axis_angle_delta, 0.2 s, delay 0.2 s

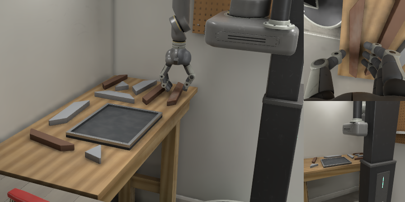R 372 -267 49, 0 0 -100, 99 14 0, 49, tips 0 -38 176, 30 35 178, 0 35 178, -30 35 178. Camera -153 1428 639, 33 -87 -35, -93 -36 3

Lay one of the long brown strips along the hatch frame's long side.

position: 0.0 -0.3 -2.0; rotation: -0.47 -0.88 0.10 0.1; gripper: 3.5; thumb: 0.0 0.8 0.0; index: 0.0 -0.8 0.0; middle: 0.0 -0.8 0.0; ring: 0.0 -0.8 0.0
